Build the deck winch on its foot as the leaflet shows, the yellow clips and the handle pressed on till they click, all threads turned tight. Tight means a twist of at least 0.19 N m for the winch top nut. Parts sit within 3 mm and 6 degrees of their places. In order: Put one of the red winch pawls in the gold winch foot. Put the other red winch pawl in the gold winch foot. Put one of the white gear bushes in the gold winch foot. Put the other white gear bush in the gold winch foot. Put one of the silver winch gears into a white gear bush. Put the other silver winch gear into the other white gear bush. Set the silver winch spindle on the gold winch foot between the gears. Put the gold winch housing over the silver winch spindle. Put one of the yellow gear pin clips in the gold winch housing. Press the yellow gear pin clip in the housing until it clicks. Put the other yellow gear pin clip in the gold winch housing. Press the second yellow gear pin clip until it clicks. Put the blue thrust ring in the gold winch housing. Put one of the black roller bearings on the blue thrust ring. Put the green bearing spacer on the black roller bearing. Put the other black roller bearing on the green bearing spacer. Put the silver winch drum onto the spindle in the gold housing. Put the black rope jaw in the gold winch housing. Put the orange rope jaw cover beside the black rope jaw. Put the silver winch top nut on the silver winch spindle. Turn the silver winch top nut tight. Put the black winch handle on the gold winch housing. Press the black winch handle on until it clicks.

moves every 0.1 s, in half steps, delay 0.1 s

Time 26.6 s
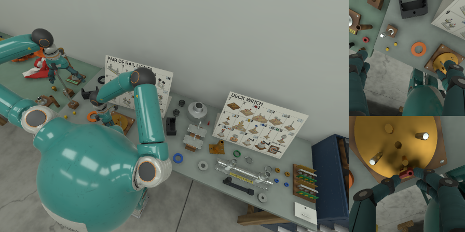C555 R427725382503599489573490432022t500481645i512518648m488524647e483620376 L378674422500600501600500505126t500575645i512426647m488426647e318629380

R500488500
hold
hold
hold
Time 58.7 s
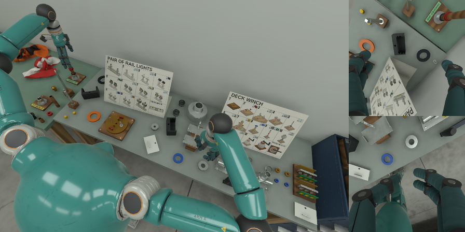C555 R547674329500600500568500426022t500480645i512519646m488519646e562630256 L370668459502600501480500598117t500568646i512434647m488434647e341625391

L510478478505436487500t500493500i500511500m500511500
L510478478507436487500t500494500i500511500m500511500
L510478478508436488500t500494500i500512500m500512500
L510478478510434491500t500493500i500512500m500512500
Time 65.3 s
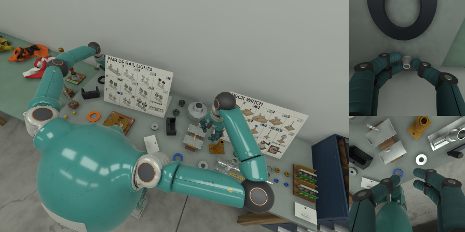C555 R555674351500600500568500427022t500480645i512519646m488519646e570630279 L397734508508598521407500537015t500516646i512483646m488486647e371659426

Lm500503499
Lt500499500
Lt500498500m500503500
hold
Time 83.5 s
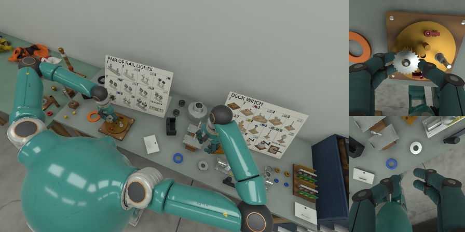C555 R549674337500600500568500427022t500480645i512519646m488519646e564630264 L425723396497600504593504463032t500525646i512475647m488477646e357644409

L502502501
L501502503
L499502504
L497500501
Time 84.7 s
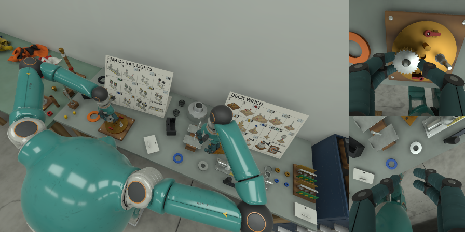C555 R549674337500600500568500427022t500480645i512519646m488519646e564630264 L426724396497600504593504463032t500525646i512475647m488477646e358645409

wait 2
L500508500498500499500
L500516500
L500516500
L500510500
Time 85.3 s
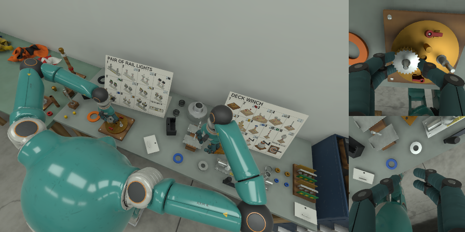C555 R549674337500600500568500427022t500480645i512519646m488519646e564630264 L426726396498600503593503463032t500525646i512475647m488477646e357646409

hold
hold
hold
R520518486500504500500t500491500i500509500m500509500 L500500500t500494498i500505499m500503499
R542536473500512500500t500484500i500516500m500517500 Lt500501500i500501500m500501500
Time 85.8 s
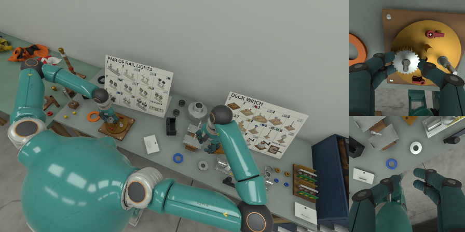C555 R549674337500600500568500427022t500480645i512519646m488519646e564630264 L426727396498600503593503463032t500525646i512475647m488477646e358647410

R560552458500530500500 Lt500502500i500499500m500498500
R571560452500546500500m500510500 L500496500t500503500i500497500m500497500
R577562447500554500500i500504500 L497474501t500503500i500496500m500496500
R581560449500556500500e481532453 L490448503500498500500t500507500i500493500m500493500e484462490
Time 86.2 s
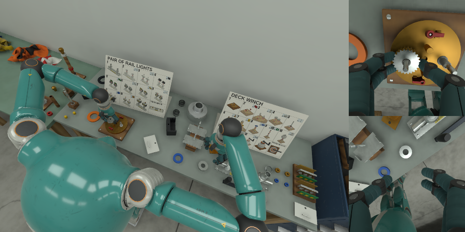C555 R561684329500600500552500414052t500465645i512534646m488534646e562636254 L426727396498600503593503463036t500527646i512473647m488476646e358647410

R583558448500556500500e483528460 L477426504498490499500t500505500i500496500e467450479
R578552450501552498500e484518468 L468422505498484499500m500495500e455452473
R548532467499532497500e490508481 L477448504
L491482501
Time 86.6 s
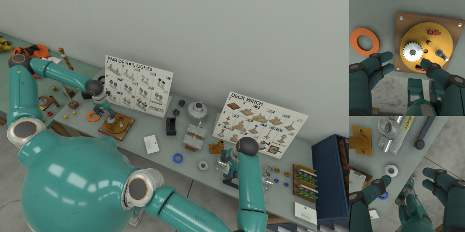C555 R578696318499600501514501401054t500464645i512535646m488535646e558642246 L421713397498600503595503469047t500533646i512468647m488469646e351637406

hold
hold
R500500500
hold
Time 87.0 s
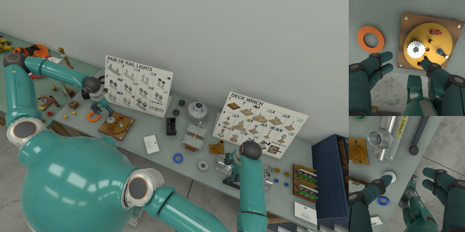C555 R580698317500600500509500400054t500464645i512535646m488535646e558642245 L420711398498600502595503470048t500533646i512468647m488468646e350636405

hold
Re497482501
Re496470500
Re496472500
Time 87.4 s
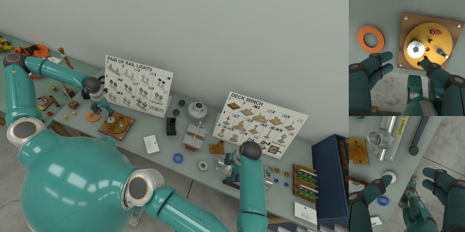C555 R580698317500600500509500400054t500464645i512535646m488535646e558641245 L420711397498600502595503470048t500533646i512468647m488468646e350636405

R500498500e496474500
Re495472502
hold
Re496478505
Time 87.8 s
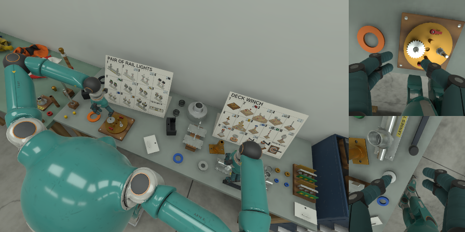C555 R580698317500600500509500400054t500464645i512535646m488535646e557635245 L420711397498600503595503470048t500533646i512468647m488468646e350636405

R500498500e494474504
Re494474504
Re494478504
hold
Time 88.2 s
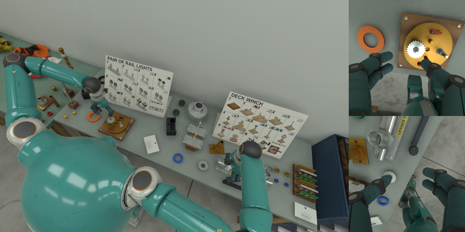C555 R580698317500600500509500400054t500464645i512535646m488535646e556630246 L420711397498600502595503470048t500533646i512468647m488468646e350636405

hold
Re497492501
hold
hold
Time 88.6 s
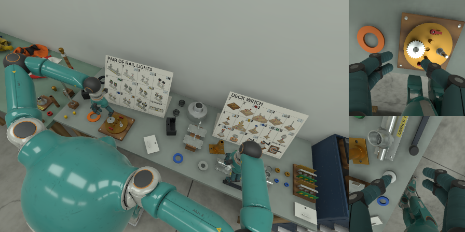C555 R580698317500600500509500400054t500464645i512535646m488535646e555628247 L420711397498600502595503470048t500533646i512468647m488468646e350636405

R508502496500504500500 L495496502500498500500
R538518478500524500500 L472468507498490499500
R571536458500544500500 L446438512498482499500
R589544450501554498500 L431426515499480497500
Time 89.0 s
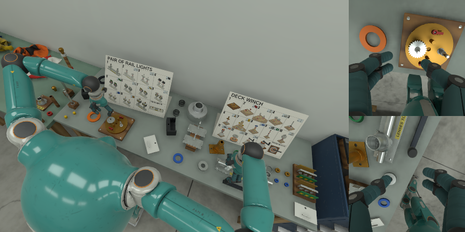C555 R583700315500600500502500400054t500464645i512535646m488535646e555627247 L418708398498600502596502473048t500533646i512468647m488468646e347635403

R593546451501556498500 L422432514498480499500
R595546456500556500500 L419438517498480499500
R596546459500556500500 L416440520498480499500
R596548459499556497500 L414442519498480499500
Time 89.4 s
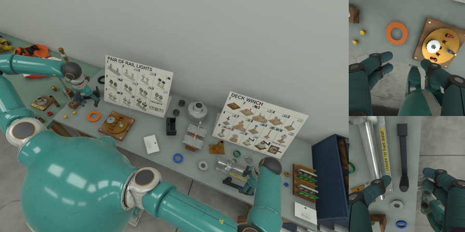C555 R603709305499600500462500408054t500464645i512535646m488535646e557628250 L402693401499600501599501487048t500533646i512468647m488468646e329629389

R594548460499556497500 L415444518500480500500
R592548464501550498500 L417446518500482500500
R589546467501542498500 L421448518500484500500
R574540472498524499500 L435458514
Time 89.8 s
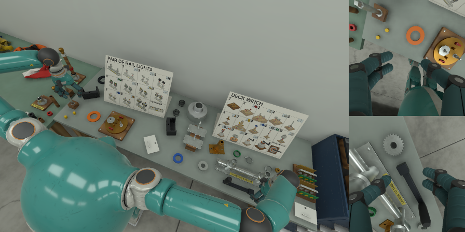C555 R623720297499600500428500430054t500464645i512535646m488535646e564633261 L384681405500600501600500502048t500533646i512468647m488468646e317628373

R556530480499508497500 L452470510
R531516490 L475484506
hold
R501498498
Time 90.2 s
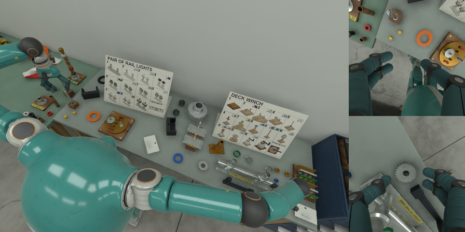C555 R635727293500600500421500438054t500464645i512535646m488535646e569640271 L373674407500600500600500506048t500533646i512468647m488468646e313628366

R500498500500500500500
hold
hold
R497514503500498500500t500504500i500496500m500496500
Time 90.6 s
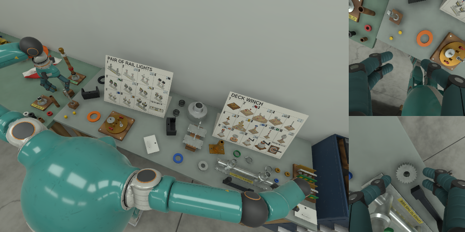C555 R636726293500600500421500438054t500464645i512535646m488535646e569640271 L373674407500600500600500506048t500533646i512468647m488468646e313628366

R495526509t500503500i500498500m500498500
R497534509500496500500t500506499i500495500m500495500
R499534504t500501500i500499500m500499500
R500528500t500505500i500496500m500496500
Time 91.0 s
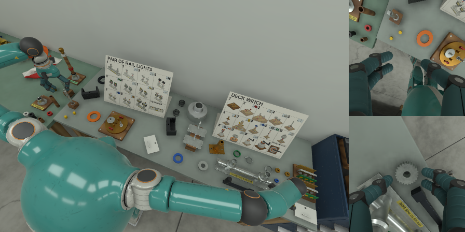C555 R635731294500600500422500437048t500467645i512532646m488533646e570642272 L373674407500600500600500506048t500533646i512468647m488468646e313628366

R500520500t500499500i500500501m500500501
R500512500t500499500i500499500m500499500
Rt500498500e504498508
hold
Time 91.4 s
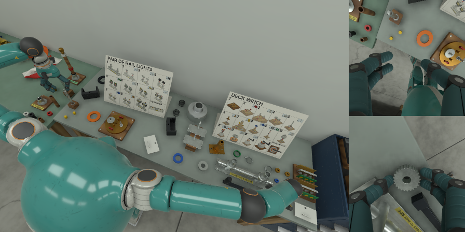C555 R635736294500600500422500437045t500469645i512531647m488531647e570644274 L373674407500600500600500506048t500533646i512468647m488468646e313628366

hold
hold
Rt500503500i500496500m500496500
Rt500504500i500495500m500495500
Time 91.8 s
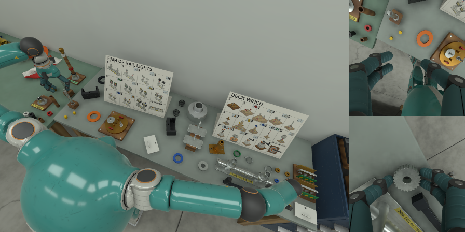C555 R635736294500600500423500437045t500468645i512530646m488530647e570644274 L373674407500600500600500506048t500533646i512468647m488468646e313628366

Rt500504500
Rt500504500i500495500m500495500
Rt500504500i500495500m500495500
Rt500499500i500501500m500495500
Rt500501500i500499500m500499500
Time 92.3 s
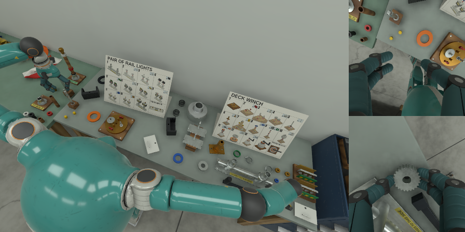C555 R635736294500600500422500437035t500472645i512525647m488524647e570644274 L373674407500600500600500506048t500533646i512468647m488468646e313628366

Rt500506499i500496499m500497499
Rt500511497i500492498m500495498
Rt500508498i500494499m500496499
R500496500t500508498i500493499m500495499
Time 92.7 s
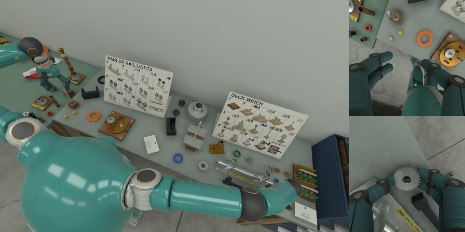C555 R635736294500600500423500437033t500474645i512525647m488523646e570644274 L373674407500600500600500506048t500533646i512468647m488468646e313628366

R500482500i500493498
R500470500m500494498
R499476497t500508498
R500488500t500509498i500492498m500494498
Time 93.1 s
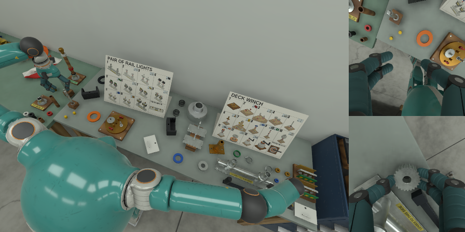C555 R635732294500600500423500437033t500474645i512524647m488523646e570642273 L373674407500600500600500506048t500533646i512468647m488468646e313628366

R500496500t500510497m500493498
Rt500511497i500491498
R496496500
R478484507
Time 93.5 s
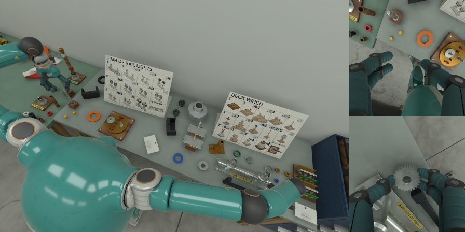C555 R635731294500600500423500437032t500474645i512524647m488523646e570642273 L373674407500600500600500506048t500533646i512468647m488468646e313628366

R457468512
R434454518
R420448522
R412446525
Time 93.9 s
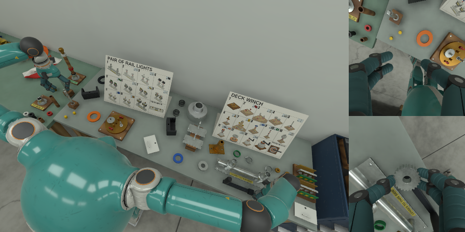C555 R624724297501600500423501437032t500474645i512524647m488523646e566635264 L373674407500600500600500506048t500533646i512468647m488468646e313628366

R409446526
R404450529e464482446
R403456532501500503500
R403464537
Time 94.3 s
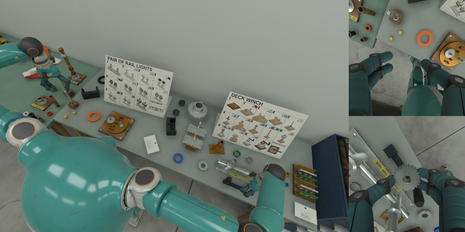C555 R604713302501600500423501437032t500474645i512524647m488523646e558628251 L373674407500600500600500506048t500533646i512468647m488468646e313628366

R403468539
R401476542501498503500
R402482547501496503500e498500495
R401488549499494502500e506506502
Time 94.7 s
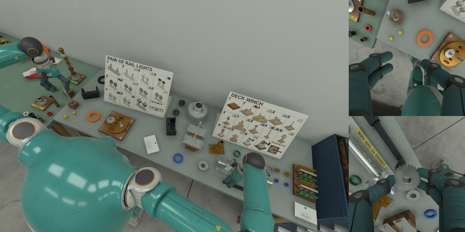C555 R584707311501600500423501436032t500474645i512524647m488523646e553626245 L373674407500600500600500506048t500533646i512468647m488468646e313628366

R402492551500490500500
R402496551499490502500
R404496552501490503500
R404500552501490503500
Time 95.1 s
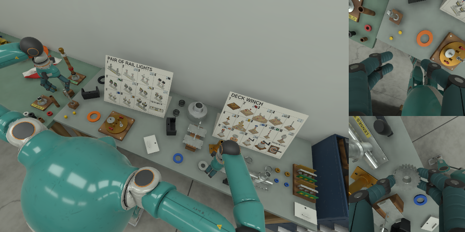C555 R563705321501600500427500431032t500474645i512524647m488523646e556627248 L373674407500600500600500506048t500533646i512468647m488468646e313628366

R403504554502488501500
R405506557500488500500
R405506557499490502500
R405506555501490503500
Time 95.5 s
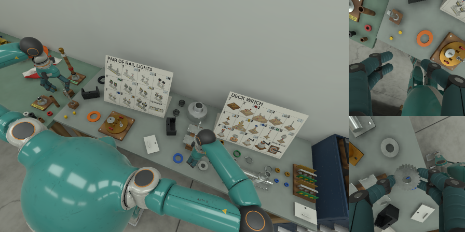C555 R542706333501600500434501425032t500474645i512524647m488523646e563629261 L373674407500600500600500506048t500533646i512468647m488468646e313628366

R405508555502490501500e528524615
R405508555500490500500e521522627 L498500499
R405508555499490502500e508522635
R405508557499490502500e496524639
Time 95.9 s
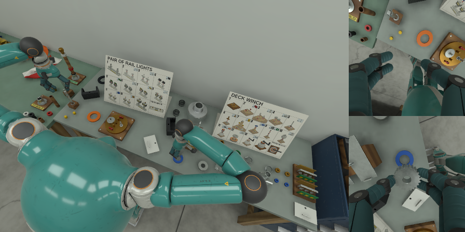C555 R522707344501600500440501420032t500474645i512524647m488523646e570634285 L373674407500600501600500506048t500533646i512468647m488468646e313628366

R405508555502488501500e481522638
R403508554502488501500
R403508554502490501500
R405508555499490502500
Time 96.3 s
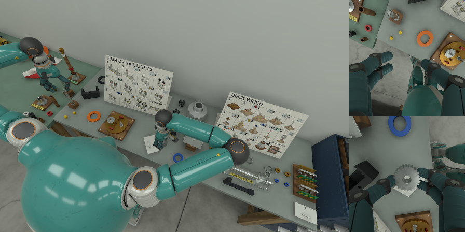C555 R501709356501600500446501416032t500474645i512524647m488523646e566639315 L373674407500600500600500506048t500533646i512468647m488468646e313628366

R405508555499488502500
R406508553500488500500e428510603
R404508552502490501500e421506594
R403508554502490501500e418510583
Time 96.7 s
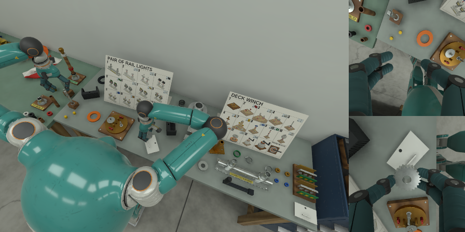C555 R481711368502600500453501412032t500474645i512524647m488523646e553643340 L373674407500600500600500506048t500533646i512468647m488468646e313628366

R405510555502488501500e415514575
R405508555502488501500e412510566
R406510553500490500500
R409506552
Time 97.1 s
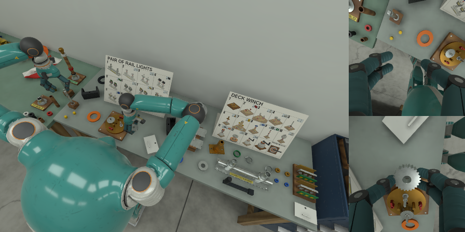C555 R460714379502600500461501408032t500474645i512524647m488523646e534646357 L373674407500600500600500506048t500533646i512468647m488468646e313628366

R414508547502498501500 L500500500
R430508540
R448506532
R470502517
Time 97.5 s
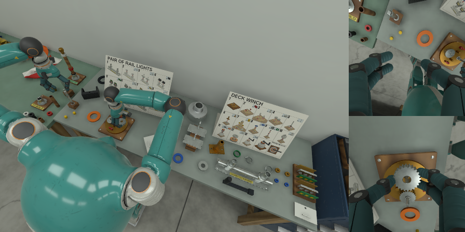C555 R444715389502600501462501407032t500474645i512524647m488523646e515648366 L373674407500600500600500506048t500533646i512468647m488468646e313628366

hold
hold
hold
hold
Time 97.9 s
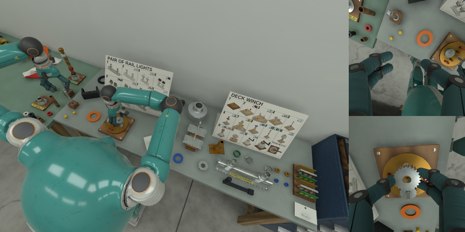C555 R441716390502600501462502407032t500474645i512524647m488523646e512649367 L373674407500600500600500506048t500533646i512468647m488468646e313628366

R502504501498498499500
R503510503
R503512503498500499500
R502514501
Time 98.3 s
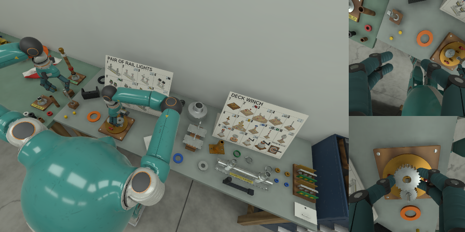C555 R442717390502600500463501407032t500474645i512524647m488523646e512649367 L373674407500600500600500506048t500533646i512468647m488468646e313628366

R500518500
R498522499
R500518500
R500512500
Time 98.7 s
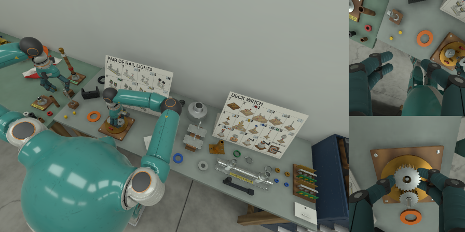C555 R441721390502600500463501407032t500474645i512524647m488523646e511652367 L373674407500600500600500506048t500533646i512468647m488468646e313628366

R500506500
R500504500
R503502499
hold
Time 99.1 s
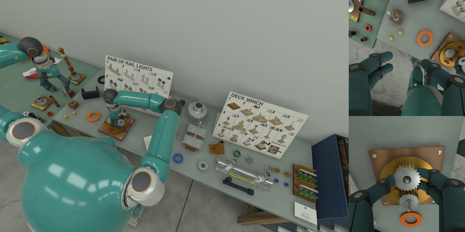C555 R442723390502600500463501407032t500474645i512524647m488523646e511653367 L373674407500600500600500506048t500533646i512468647m488468646e313628366

R502502501
hold
R499502502
R497502501
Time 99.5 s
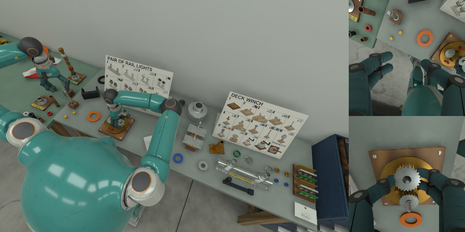C555 R442723390502600500463501407032t500474645i512524647m488523646e511653367 L373674407500600500600500506048t500533646i512468647m488468646e313628366

R496502499
hold
R501502498
R503504499
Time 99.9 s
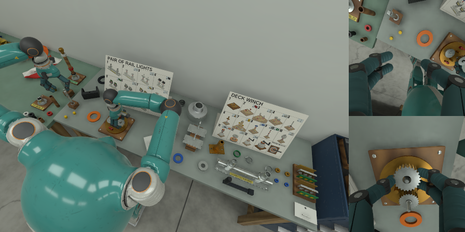C555 R442723390502600500463501407032t500474645i512524647m488522646e511653367 L373674407500600500600500506048t500533646i512468647m488468646e313628366

hold
R500506500
hold
hold
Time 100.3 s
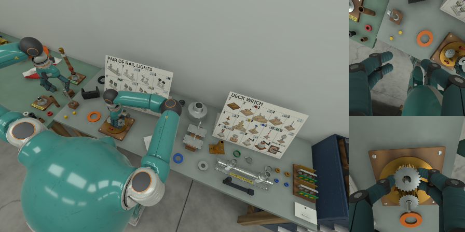C555 R442723390502600500463501407032t500474645i512524647m488522646e511653367 L373674407500600500600500506048t500533646i512468647m488468646e313628366

hold
R500498500
R500492500
R500492500
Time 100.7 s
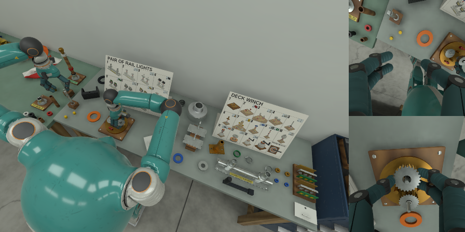C555 R442723390502600500463501407032t500474645i512524647m488522646e511653367 L373674407500600500600500506048t500533646i512468647m488468646e313628366

hold
hold
hold
R497500501498500493500
R496500500498500489500
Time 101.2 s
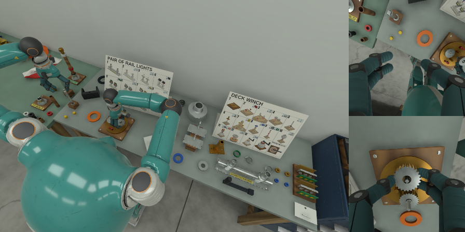C555 R442722390502600500463501407032t500474645i512524647m488522646e511652367 L373674407500600500600500506048t500533646i512468647m488468646e313628366

R496502500499500491500
R497504501
hold
R500502500i500490497m500494499
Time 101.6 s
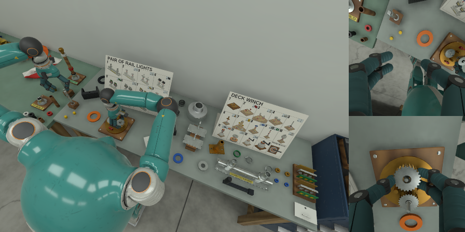C555 R441722390508600499463502407032t500474645i512524647m488522646e507652368 L373674407500600500600500506048t500533646i512468647m488468646e313628366

R498502499
R496502499
R499502497
R503502497
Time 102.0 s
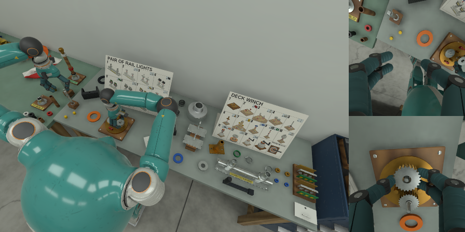C555 R441723390508600499463502407032t500474645i512524647m488522647e507652368 L373674407500600500600500506048t500533646i512468647m488468646e313628366

R505502498
R506502502
R500500504
R498498506
